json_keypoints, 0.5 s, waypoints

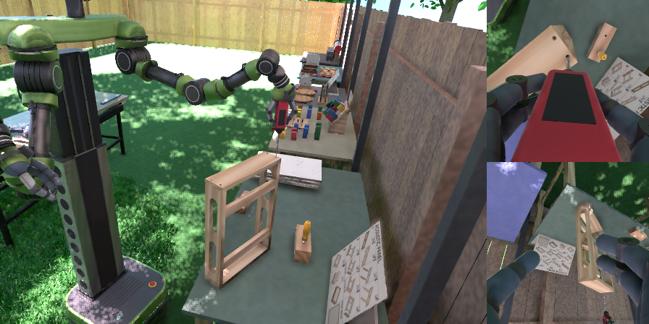R 451 -475 1371, 39 41 -82, -77 63 -5, 55, tips 0 -37 145, 12 35 146, -12 36 147. L 813 243 1433, -1 0 -100, 82 57 -1, 35, tips 0 25 144, 12 -26 146, -12 -26 146. Base. Camera 1229 -900 1867, -39 80 -46, 88 47 6
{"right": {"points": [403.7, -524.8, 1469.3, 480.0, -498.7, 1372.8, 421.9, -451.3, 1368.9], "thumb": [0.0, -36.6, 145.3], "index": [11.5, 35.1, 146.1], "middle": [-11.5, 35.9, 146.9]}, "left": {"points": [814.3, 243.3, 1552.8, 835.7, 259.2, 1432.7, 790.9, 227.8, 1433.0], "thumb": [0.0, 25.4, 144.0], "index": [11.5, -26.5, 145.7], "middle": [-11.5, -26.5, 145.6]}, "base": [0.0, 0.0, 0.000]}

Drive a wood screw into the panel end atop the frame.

{"right": {"points": [403.9, -524.5, 1469.3, 480.3, -498.5, 1372.9, 422.1, -451.0, 1368.9], "thumb": [0.0, -36.4, 144.6], "index": [11.5, 35.5, 146.2], "middle": [-11.5, 35.8, 147.0]}, "left": {"points": [814.3, 242.1, 1553.2, 829.9, 253.8, 1433.2, 797.3, 230.9, 1433.3], "thumb": [0.0, -14.7, 120.9], "index": [11.5, 7.6, 131.2], "middle": [-11.5, 7.8, 131.0]}, "base": [0.0, 0.1, 0.000]}
